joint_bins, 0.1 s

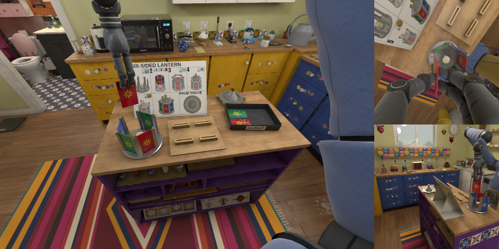R joints 133 7 -113 94 -68 46 -28, 698 122 289, -9 4 -100, -91 -41 6, 0, tips 0 -10 176, 15 8 178, -15 9 178. Torso joints 573. Camera 138 -17 554, 72 -13 -68, -18 -98 0

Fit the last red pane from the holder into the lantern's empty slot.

126 127 128 128 129 126 128 0 128 128 128 128 128 128 128 128 128 128
